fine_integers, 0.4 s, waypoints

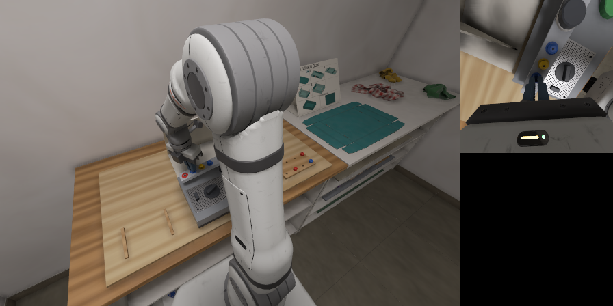R 467 13 151, 3 -13 -99, -86 -51 4, 5. Base. Camera -8 110 661, 64 -35 -69, -48 -88 0
46723,1266,15069,26455,-15004,1354,526,0,0,0

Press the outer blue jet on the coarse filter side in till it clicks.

46655,1162,13822,26538,-15035,1041,760,-1,0,0
